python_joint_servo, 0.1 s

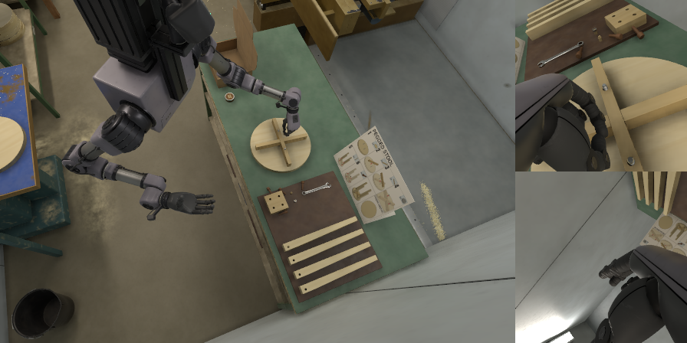R joints -50 15 135 0 25 -172, 310 -284 1374, 53 17 83, 81 18 -56, 96, tips 15 -12 123, 26 105 124, 5 106 125, -16 106 122, -40 102 103. L joints 11 25 69 55 -74 -53, 426 384 957, -27 -7 -96, -72 68 15, 0, tips 14 -41 107, 21 -50 110, 5 -44 64, -12 -42 57, -28 -40 52. Torso joints 738. Base. Camera 591 -510 2409, -12 38 -92, 91 42 5
right.servo_j([-0.871, 0.267, 2.351, 0.002, 0.443, -3.008])
right.gripper.move(0.096)
right.move_thumb(0.015, -0.012, 0.123)
right.move_index(0.026, 0.105, 0.124)
right.move_middle(0.005, 0.106, 0.125)
right.move_ring(-0.016, 0.106, 0.122)
right.move_little(-0.040, 0.102, 0.103)
left.servo_j([0.188, 0.436, 1.207, 0.968, -1.298, -0.924])
left.gripper.move(0.000)
left.move_thumb(0.014, -0.041, 0.107)
left.move_index(0.021, -0.050, 0.110)
left.move_middle(0.005, -0.044, 0.064)
left.move_ring(-0.012, -0.042, 0.057)
left.move_little(-0.028, -0.040, 0.052)
torso.move(0.738)
base.move(0.000, 0.000, 0.000)

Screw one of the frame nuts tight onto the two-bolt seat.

right.servo_j([-0.871, 0.267, 2.351, 0.005, 0.443, -3.010])
left.servo_j([0.104, 0.436, 1.304, 0.875, -1.138, -0.504])
left.move_thumb(0.015, -0.042, 0.107)
left.move_index(0.021, -0.049, 0.108)
left.move_middle(0.005, -0.044, 0.067)
left.move_ring(-0.012, -0.042, 0.059)
left.move_little(-0.028, -0.039, 0.054)
